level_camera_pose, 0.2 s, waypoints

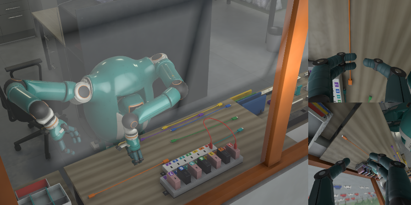R -374 974 1150, 40 91 14, 14 -21 97, 46, tips 0 -32 146, 12 31 146, -12 31 146. L -139 1166 1259, 1 100 0, -53 0 85, 14, tips 0 16 129, 12 -14 131, -12 -15 131. Base. Camera 1233, -2 55 83, 100 4 0
R406744537540591514514479597046t500500500i500500500m500500500 L465791565501600500447500585014t500500500i500500500m500500500 B500500500

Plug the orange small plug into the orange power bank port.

R406744538540591514515479597045 L469795560501600500447501585014
